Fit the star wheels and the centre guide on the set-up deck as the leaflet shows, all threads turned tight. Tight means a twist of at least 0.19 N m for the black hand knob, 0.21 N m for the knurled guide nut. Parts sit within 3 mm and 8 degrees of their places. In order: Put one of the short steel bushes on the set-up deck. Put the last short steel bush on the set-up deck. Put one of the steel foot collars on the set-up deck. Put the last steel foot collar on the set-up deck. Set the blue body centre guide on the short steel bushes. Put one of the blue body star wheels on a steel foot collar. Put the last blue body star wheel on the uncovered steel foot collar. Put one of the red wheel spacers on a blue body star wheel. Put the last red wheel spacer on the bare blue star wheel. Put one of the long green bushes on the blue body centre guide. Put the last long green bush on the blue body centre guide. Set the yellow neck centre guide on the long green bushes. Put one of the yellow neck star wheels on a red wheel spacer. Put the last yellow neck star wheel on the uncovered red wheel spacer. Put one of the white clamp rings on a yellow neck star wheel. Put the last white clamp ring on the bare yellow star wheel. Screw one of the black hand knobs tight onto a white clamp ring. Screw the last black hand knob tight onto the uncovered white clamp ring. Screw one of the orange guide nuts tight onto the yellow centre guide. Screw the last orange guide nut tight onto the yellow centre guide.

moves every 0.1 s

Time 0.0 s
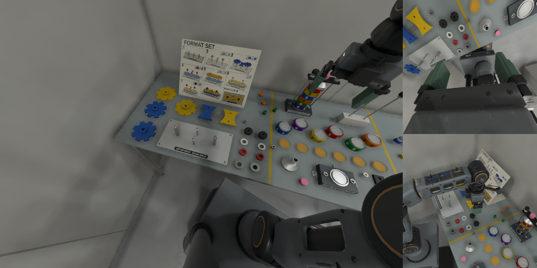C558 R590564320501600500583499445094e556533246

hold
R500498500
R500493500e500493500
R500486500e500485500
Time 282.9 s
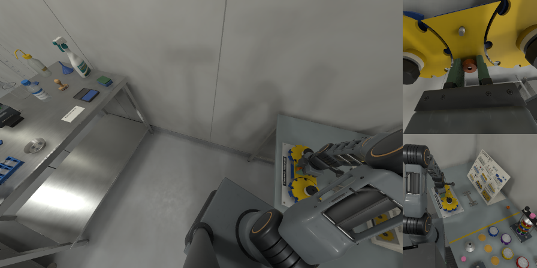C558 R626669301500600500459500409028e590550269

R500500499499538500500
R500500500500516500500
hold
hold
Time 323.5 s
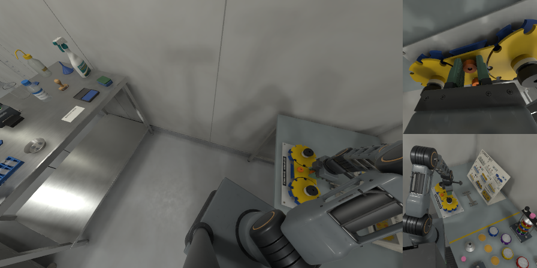C558 R641669296500600500457500410027e597554267

R500500501500537500500
R500500501500516500500
hold
hold
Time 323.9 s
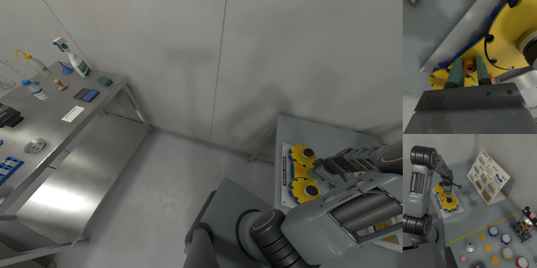C558 R641669296500600500423500436026e597554266

R500500501500523500500
R500500501499541500500
R501500501499533500500
hold
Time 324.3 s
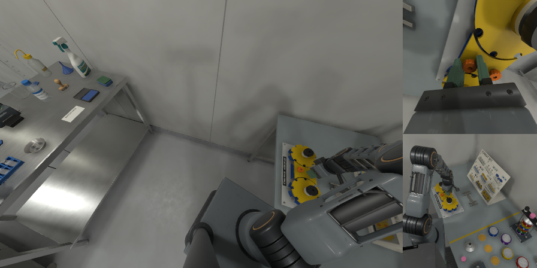C558 R641669296500600500405500468027e597554267

R501500500500503500500
hold
R501500501500500500510
R501500501500500500509
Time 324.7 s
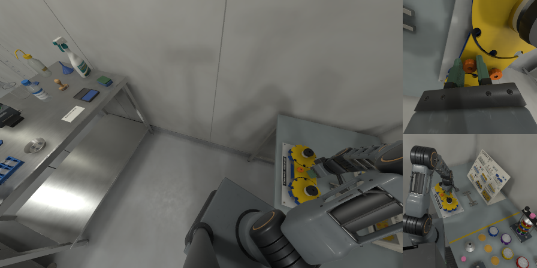C558 R641669296500600500404500471027e597554267

hold
R500500500500500500500
R499499499
R499492499
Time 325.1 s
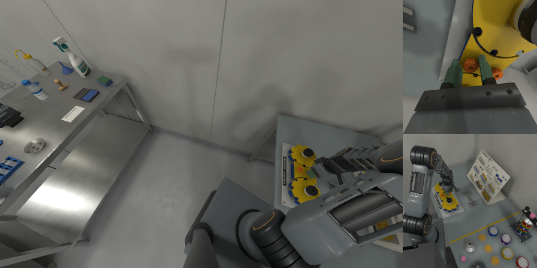C558 R641669296500600500404500471036e597554267

R499482500
R497468498
R492457494500500500524
R485454488
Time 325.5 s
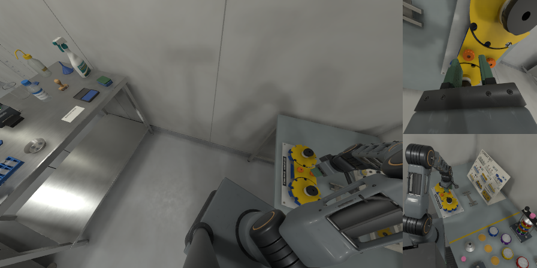C558 R640660296500600500404500471036e590547262

R479457484
R476464482
R476471483
R481481487
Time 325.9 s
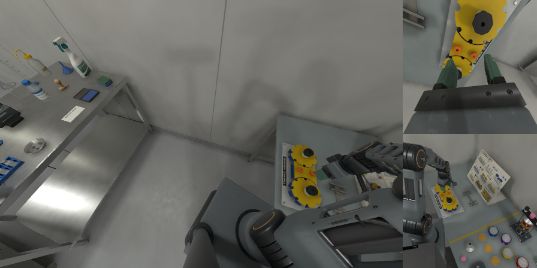C558 R630642288500600500404501471059e576538252

R488489492
R495495496
hold
R500500500
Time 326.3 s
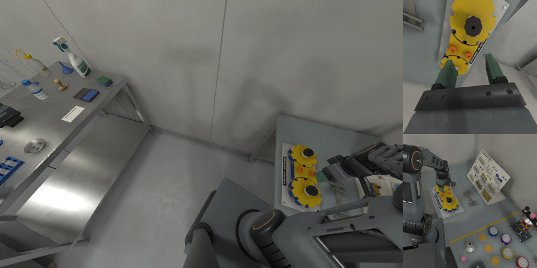C558 R627639286500600500404500471060e572536250

hold
R501501500500498500480
R505506503500491500500
R510513508500482500500
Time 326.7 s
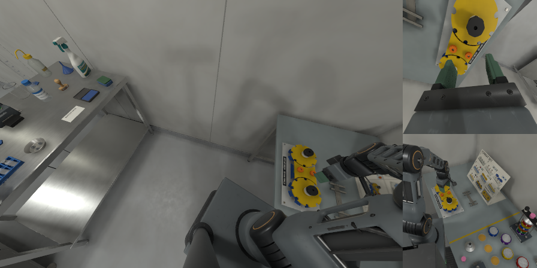C558 R628640287500600500407500463060e573537250

R518523514500467500500
R524530517501456500500
R525532518501452500500
R522530516501456500500
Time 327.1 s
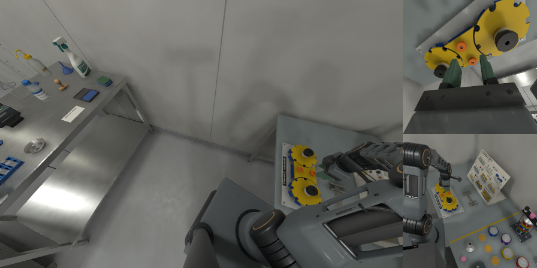C558 R636650293500600500438500422040e585543258

R515528511500469499500
R509527506500485499500
R504527503
R501528501
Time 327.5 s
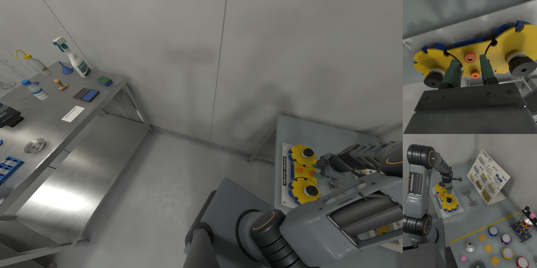C558 R641664296500600500463500407040e594550264

R500523500
R499517499500500500475
R500509500
R500503500
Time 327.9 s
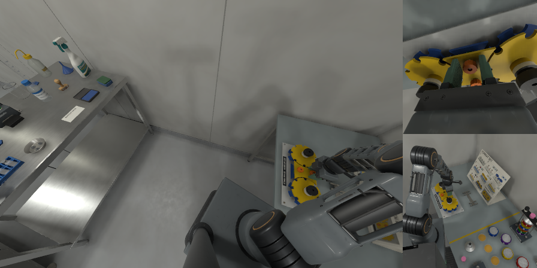C558 R641670296500600500463500407032e597554267

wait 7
R500499501
hold
hold
R500499501500522500500
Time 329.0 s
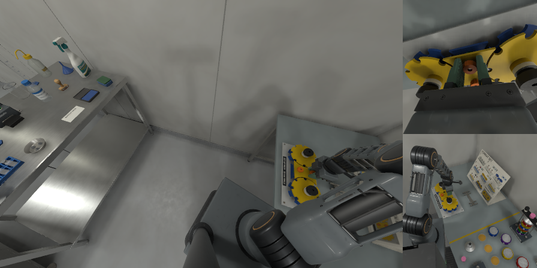C558 R641670296500600500463500407027e597554267

R500499501500540500500
R500499501500533500500
hold
hold
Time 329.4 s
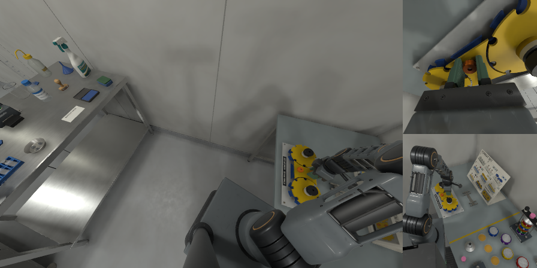C558 R640670296500600500431500427025e597554267

hold
R501499501500501500515
hold
hold
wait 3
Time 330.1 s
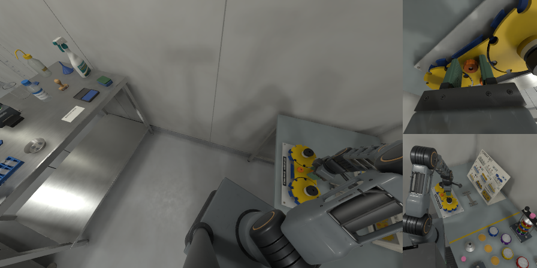C558 R641669296500600500431500428037e597554267

hold
hold
R499495500
R499487500
R499474499
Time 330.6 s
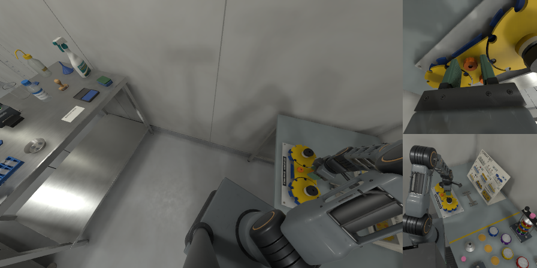C558 R640668296500600500431500428040e596553266

R498461498
R491454493500500500520
R482455487
R475461482
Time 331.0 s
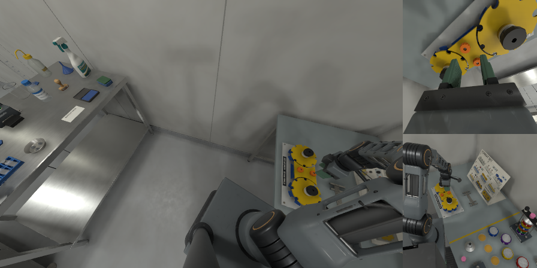C558 R637650293500600500431500428040e585543259

R474467480
R477476483
R484484488
R491492494
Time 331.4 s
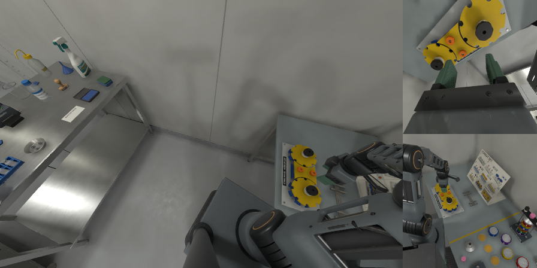C558 R628639287500600500431500428060e573537250

hold
R499500499
hold
hold
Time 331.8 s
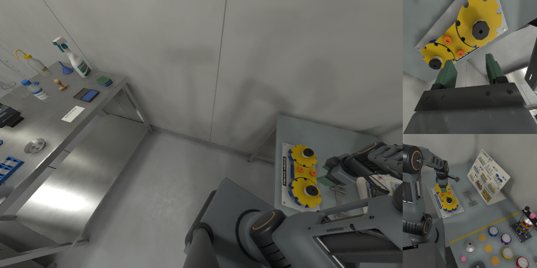C558 R626639286500600500431500428060e572536249

hold
hold
hold
hold
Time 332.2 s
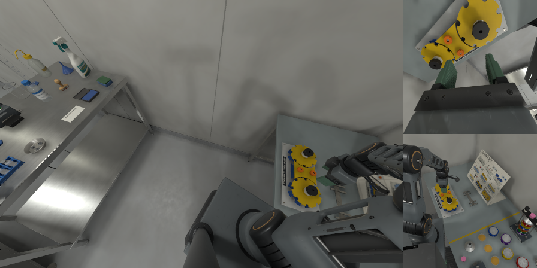C558 R626639286500600500431500428060e572536249

hold
hold
hold
hold
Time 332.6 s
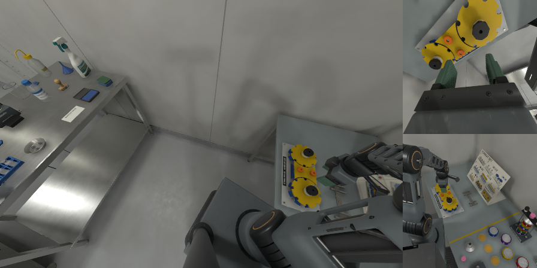C558 R626639286500600500431500428060e572536250

done
